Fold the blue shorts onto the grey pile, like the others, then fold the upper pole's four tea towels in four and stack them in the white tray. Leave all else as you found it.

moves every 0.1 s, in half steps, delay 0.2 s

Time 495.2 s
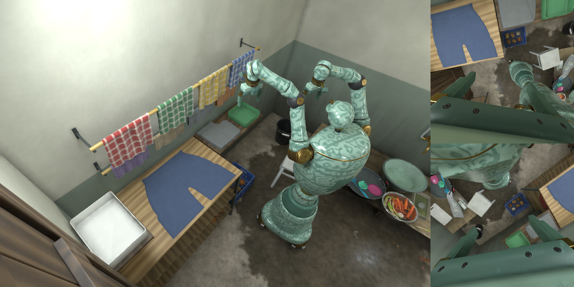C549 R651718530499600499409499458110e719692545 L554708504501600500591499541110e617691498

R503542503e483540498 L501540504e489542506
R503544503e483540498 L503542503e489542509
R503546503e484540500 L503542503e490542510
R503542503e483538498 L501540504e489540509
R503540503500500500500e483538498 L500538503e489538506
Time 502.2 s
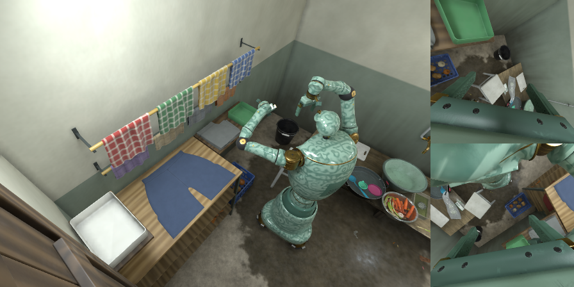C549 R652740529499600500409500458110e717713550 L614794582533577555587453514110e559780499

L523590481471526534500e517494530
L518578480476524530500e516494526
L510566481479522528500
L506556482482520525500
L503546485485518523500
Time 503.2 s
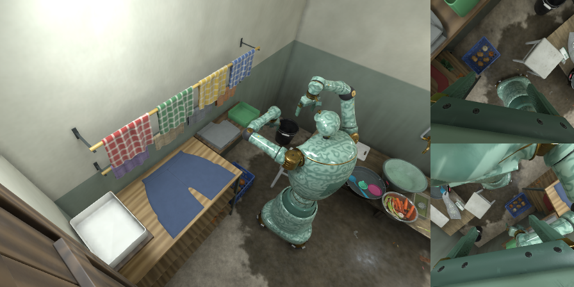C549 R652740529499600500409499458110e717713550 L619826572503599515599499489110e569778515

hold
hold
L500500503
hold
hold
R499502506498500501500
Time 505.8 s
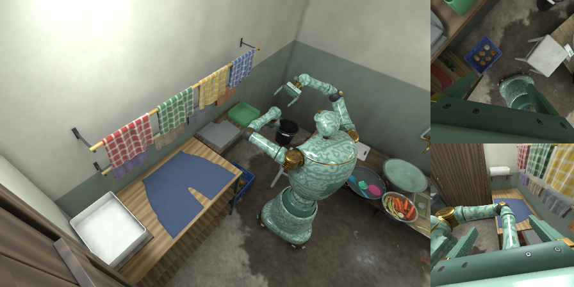C549 R616735561422526444440492580110e727750587 L619827572502599514599500487110e569778515

R490514668386556505500
R504536685381556506500
R517560698380556508500
R528586696385556511500
R537608684394558512500
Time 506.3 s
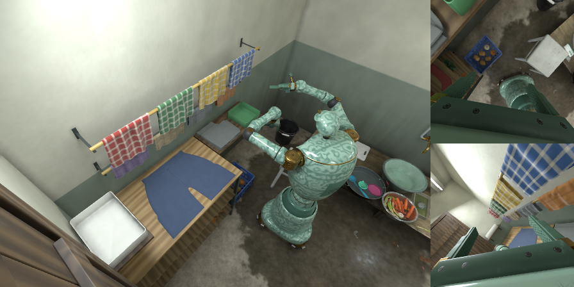C549 R615741606402482489479576562110e736772593 L619827572502599514599500487110e569778515

R540624663405558510500
R536630639420558506500e496546498
R527632609434558502500e480534498
R519624580448558496500
R511614555457554491500
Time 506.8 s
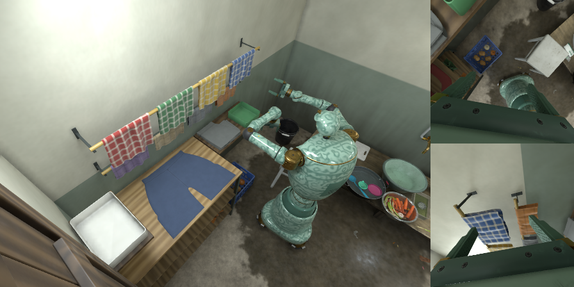C549 R624773645416491553486599494110e738788594 L619827572502599514599500487110e569778515

R508604535460550489500e441510494
R512596524457550491500e437500492
R524590519449554500500e437498492
R538588515439560514500e444496491
R549576512438562525500e455492493
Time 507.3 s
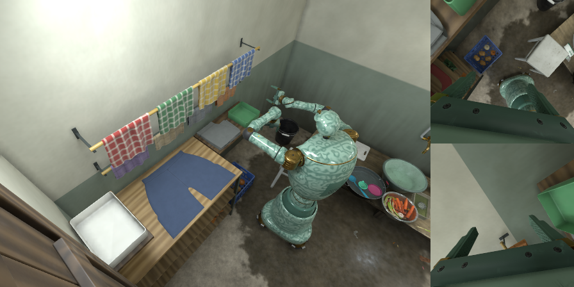C549 R628800655450524583479590461110e726792592 L619827572502599514599500487110e569778515

R553560508443560534500e467488494
R552552504448560537500e475488495
R548544502455558537500e479490496
R544540500461554534500e480492498
R542534497464552532500e485490497
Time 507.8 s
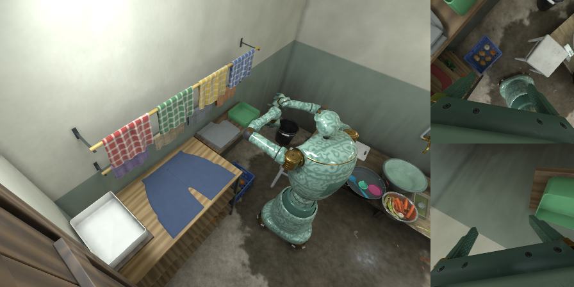C549 R642817656484559579426546451110e721790591 L619827572502599514599500487110e569778515

R538528492467550529500e485488497
R532524492472548526500e485488497
R529522492476544522500e487492497
R526520491480540519500e490494498
R524518491481536518500e489496499
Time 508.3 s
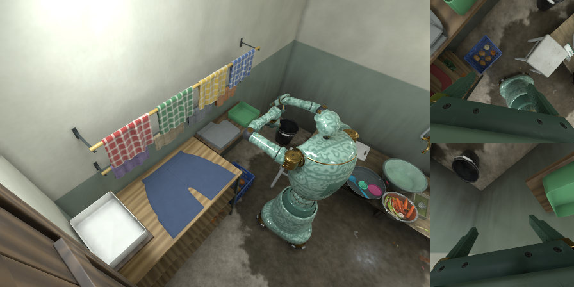C549 R651823654498575567404516479110e719788591 L619827572502599514599500487110e569778515

R519514492484532515500e489492499
R516512495488528510500e490492498
R513510494489522509500e492492499
R509510495492516506500
R507506499494512505500
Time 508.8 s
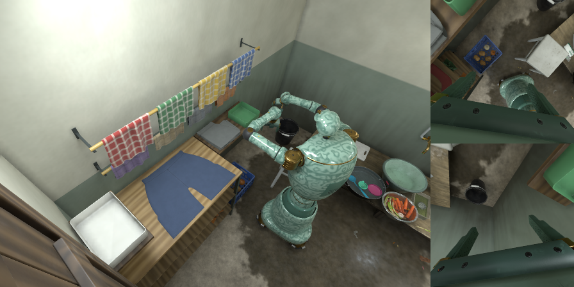C549 R656826651505583556400502506110e719787591 L619827572502599514599500487110e569778515

R506506501495508504500
R503504500498504501500
hold
hold
hold
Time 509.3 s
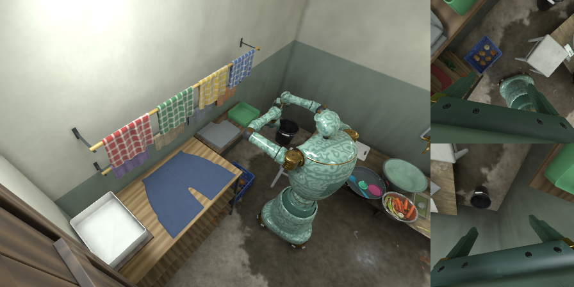C549 R657827650507585553401500513110e719787591 L619827572502599514599500487110e569778515

hold
R501504504
R501506507
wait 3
B500501502
B501504508
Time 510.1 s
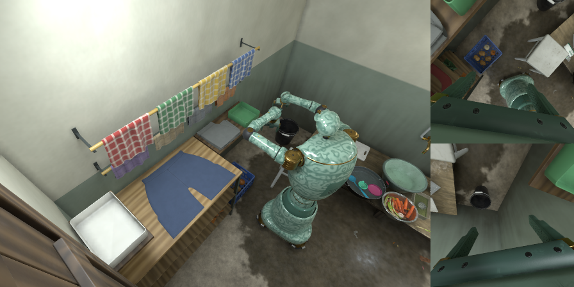C549 R657827650507585553401500512110e719787591 L619827572502599514599500487110e569778515

B503509517
B504514527
B505518537
B505522546
L497500497500500500500 B506526552
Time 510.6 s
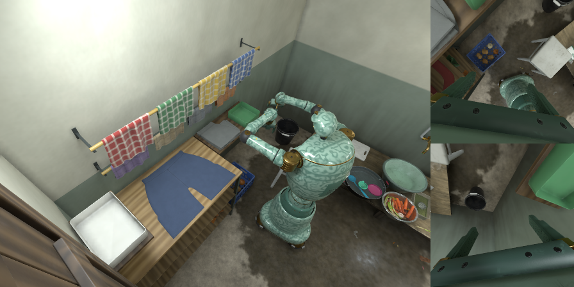C549 R636828646502585553400500504110e703787592 L605827566501599514600500496110e560778504

B507532561
B507535568
B508537572
B509539576
B509540579
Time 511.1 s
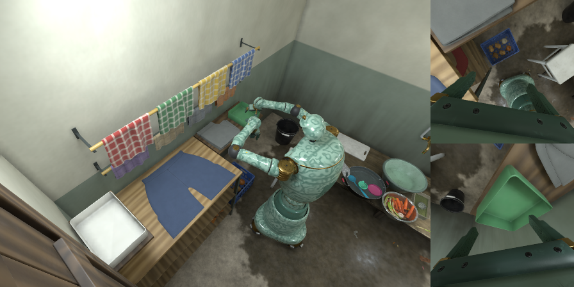C549 R580828624490585552402500481110e657787586 L569827538497599514598500519110e539778466

B509541581
L500498497 B509541581
B509541580
B508540577
B508538574
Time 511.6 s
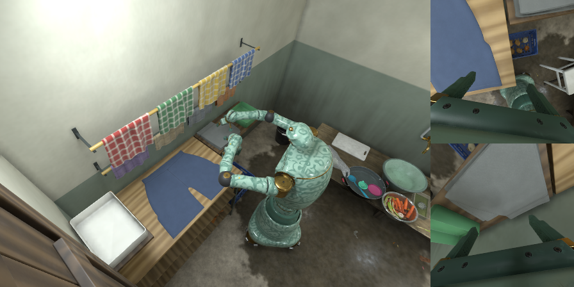C549 R518828577475585547412500453110e603787563 L533827492494599512588500547110e526778414

B508535570
B508532564
B507529557
B506525549
B505520540
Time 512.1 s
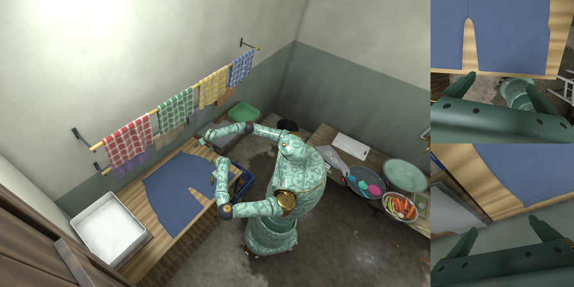C549 R479828525464585539427500432110e565787533 L515827446491599510574500568110e527778369

B504515531
B503511522
B502506512
hold
hold
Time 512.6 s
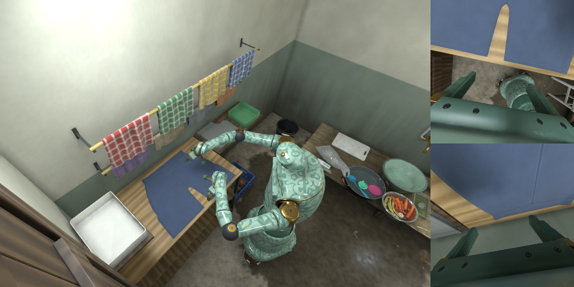C549 R467828500460585535434500425110e552787517 L511827425490599510566500575110e531778350

hold
hold
hold
hold
hold
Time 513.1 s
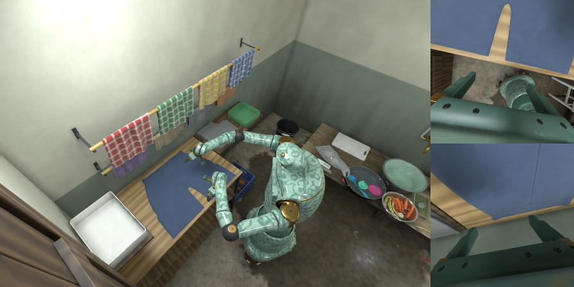C549 R467828500460585535434500425110e552787517 L511827426490599509566500575110e531778350

hold
B502502500
B504503500
B505504501
B507506501
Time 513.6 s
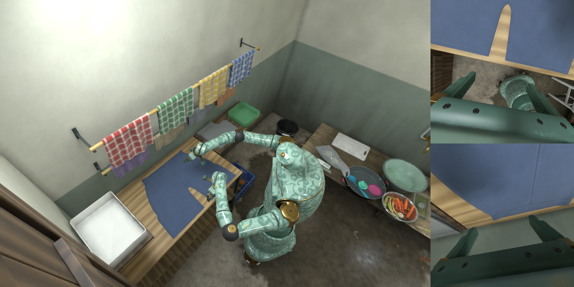C549 R467828500460585535434500425110e551787517 L510827425489599509566500575110e530778350

B509508500
B510509500
B512510501
B514512501
B515513501
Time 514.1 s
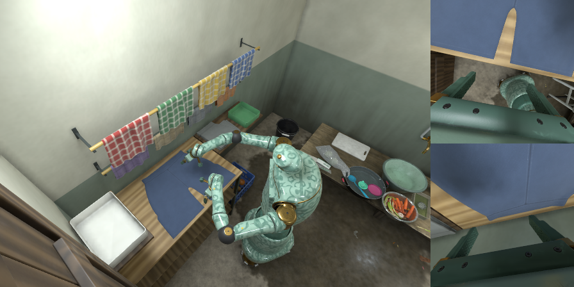C549 R461828496460585535434500425110e545787513 L505827422489599509566500575110e525778346

B516514501
B518515501
B519516501
B520517501
B520517501
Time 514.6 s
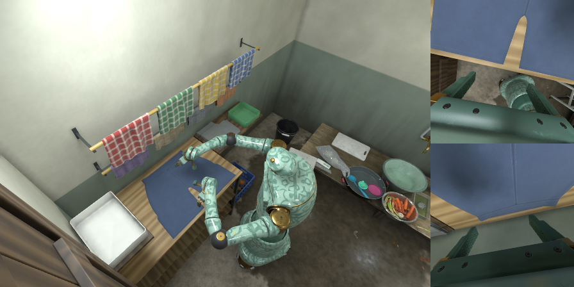C549 R450828489460585535435500424110e534787507 L494827415489599509566500575110e515778340

B521518501
B522519501
B522519501
B522519501
B523519501
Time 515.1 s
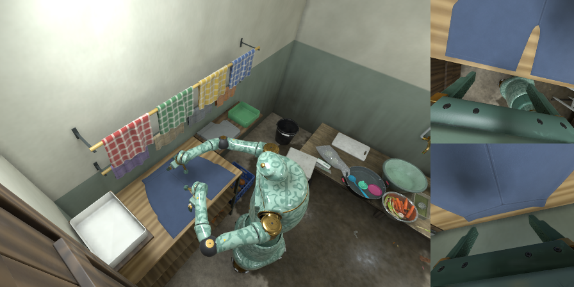C549 R437828481460585535435500424110e521787499 L481827406489599509565500576110e502778331

B523519501
B522519501
B522519501
B522518501
B521518501
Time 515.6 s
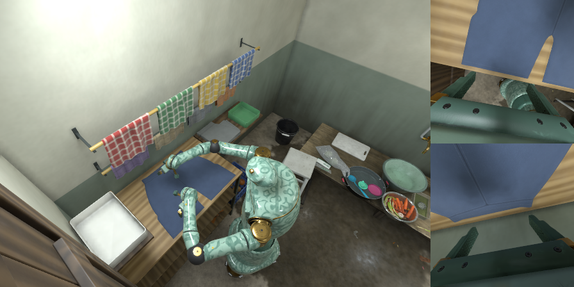C549 R423828472459585534435500424110e507787490 L468827398489599509565500576110e489778323

B520517501
B519516501
B518516501
B517515501
B516513501
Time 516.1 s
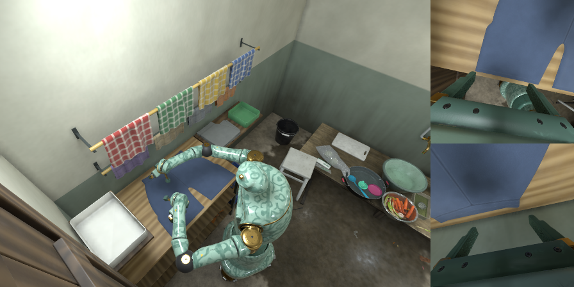C549 R410828463459585534435500424110e495787482 L455827389489599509565500576110e477778315

B514512501
B513511501
B511510501
B509508500
B508507500
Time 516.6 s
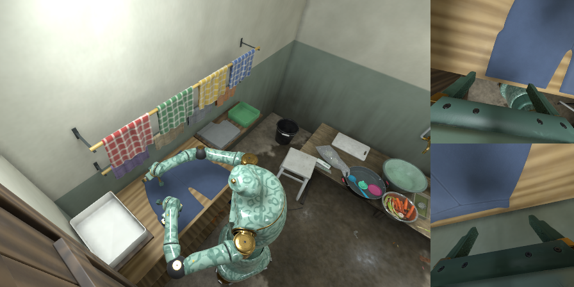C549 R403828458459585534436500423110e486787477 L448827384489599509564500576110e469778309

B506505500
B504503500
B503502500
hold
hold
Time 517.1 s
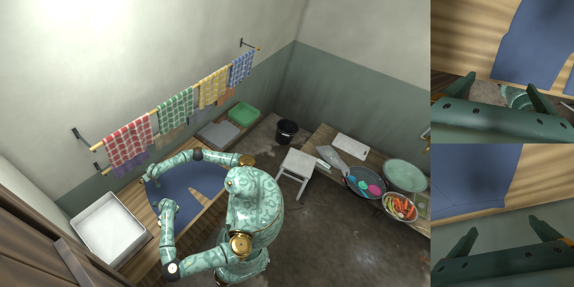C549 R399828456459585534436500423110e483787475 L444827382489599509564500576110e466778307

hold
hold
R500510500e499522498 L500508500e497498500
R500528500e496556498 L500526500e493502498
R500546500e493580498 L499542498e490510498
R498550501500500500500e492588496 L499550498499500498500e489518499
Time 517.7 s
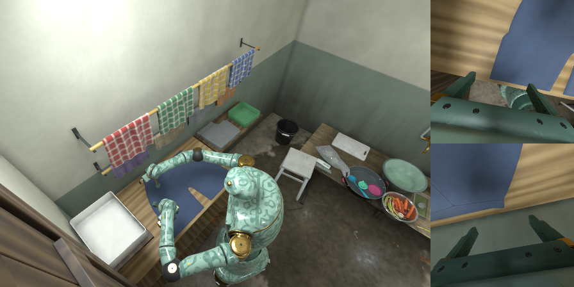C549 R399831456459585534436500423110e483793474 L444830382489599509564500576110e466778307

R500544500500500500500e492582496 L500542500e489520499
R502534499e492576496 L503534500e489518499
R502522499e489576493 L503524500501500502500e489512496
R502506499501500502500e494560487 L503508500e495500497
R503496500e498528488
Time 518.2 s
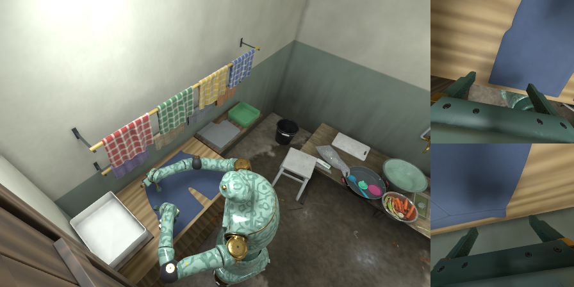C549 R399842456460585534436500423110e481815474 L444841382490599509565500576110e462783307

hold
hold
hold
R494510505500500500492 L500510500500500500492
R492516512500500500478 L502516499499500498478
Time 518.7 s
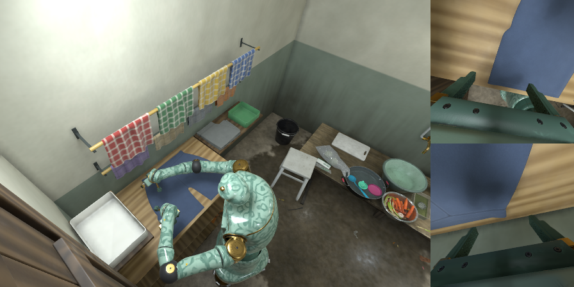C549 R399842456459585534436500423110e480818472 L444841382489599509565500576110e462782307

R487524519500502500500 L502524499
R484530521500502500486 L500530500499502498485
R482532522 L500534500
R482532522500502500486 L500534500499502498485
R482532522 L500534500
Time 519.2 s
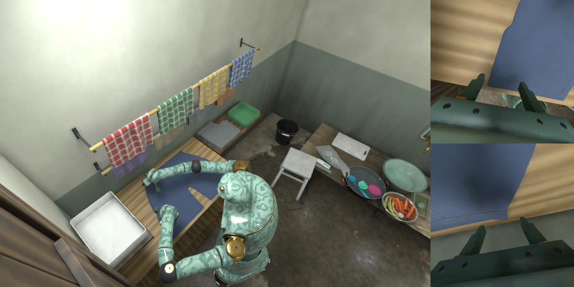C549 R395849461460585535435501424074e481819472 L444848382491599508565500576073e461787307

R484532521498502501494 L500532500499502498494
R487526519 L502526499
R492516512 L502516499
R497506505 L502508499
hold
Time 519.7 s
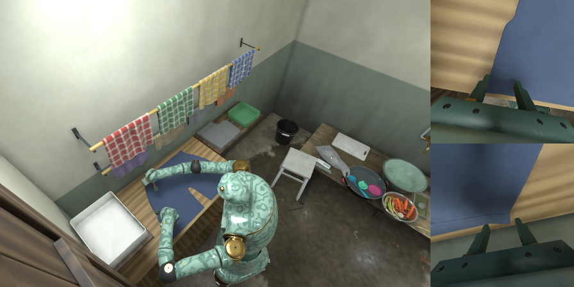C549 R391856466461585535434500425054e480819471 L444856382492599507566500575052e461791308

hold
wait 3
R503496497
R505494496 L501496502
hold
hold
